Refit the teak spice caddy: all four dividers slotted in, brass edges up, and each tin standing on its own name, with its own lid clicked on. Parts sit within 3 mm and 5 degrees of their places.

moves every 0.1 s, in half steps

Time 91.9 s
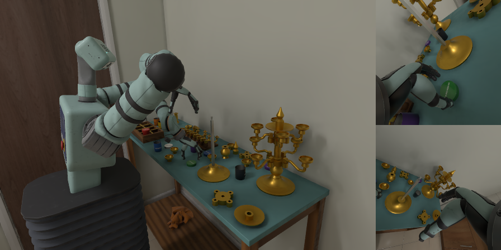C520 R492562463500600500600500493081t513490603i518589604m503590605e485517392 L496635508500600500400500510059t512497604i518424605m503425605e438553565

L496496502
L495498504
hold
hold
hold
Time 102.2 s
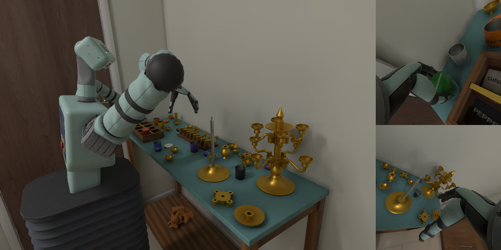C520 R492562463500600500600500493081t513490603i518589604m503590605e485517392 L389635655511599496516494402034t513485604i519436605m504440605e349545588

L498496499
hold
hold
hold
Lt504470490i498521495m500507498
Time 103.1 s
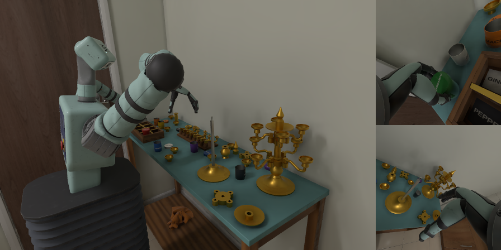C520 R492562464500600500600499493081t513490603i518589604m503590605e485517392 L389635655511599495516494402038t513487604i519434605m504438605e349545588

Lt500501500i500498500m500498500
Lt500503500i500496500m500496500
Lt500509499i500490500m500490500
Lt500509500i499491500m500489500
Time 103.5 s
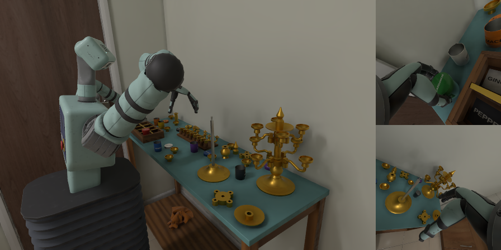C520 R492562464500600500600499493081t513490603i518589604m503590605e485517392 L389635655511599495516494402046t513490604i519430605m504434605e349545588

Lt500506500i499495500
Li499500500
Li499501500
hold
L502490497502504504500
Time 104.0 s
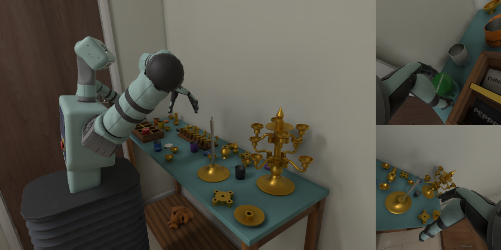C520 R492562464500600500600500493081t513490603i518589604m503590605e485517392 L389635655511599495516494402058t513496604i518425605m504426605e349545588

L508484496504508511500
L511480496506510512500t500499500
L511476496508510513500
L505480496506506509500
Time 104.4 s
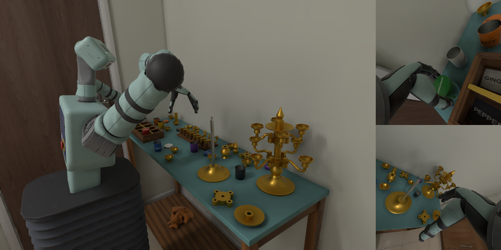C520 R492562464500600500600500493081t513490603i518589604m503590605e485517392 L391631655502600499510499401058t513496604i518425605m504426605e349544588

hold
hold
hold
hold
L501498498500500503500t500495500i500505500m500504500
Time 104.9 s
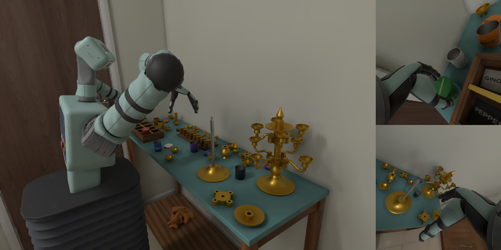C520 R492562464500600500600499493081t513490603i518589604m503590605e485517392 L391630655500600500509500400058t513496604i518425605m504426605e349544588

L501500498t500494500i500506500m500505500
Li500506500m500505500
Lt500495500i500506500m500505500
Lt500495500i500505500m500505500
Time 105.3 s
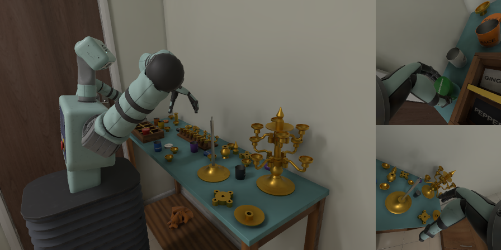C520 R492562464500600500600500493081t513490603i518589604m503590605e485517392 L391631655499600500509500400047t513491604i518432605m504431605e350544588

L500496497t500501500i500500501m500505500
Lt500497500i500502500m499500500
Lt501488499i500508499m500502500
Lt501478497i500513498m500504499
